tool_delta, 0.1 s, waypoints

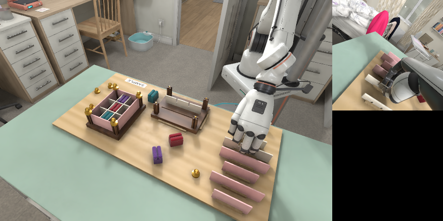R 288 574 414, 0 100 0, -48 0 -88, 4, tips 21 54 176, 33 79 178, 9 79 178, -14 57 93, -31 56 85. Camera 632, 1 70 71, 100 -1 0

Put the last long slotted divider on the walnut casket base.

R500500500500500500496t500503500i500495500m500495500r500500500l501499498
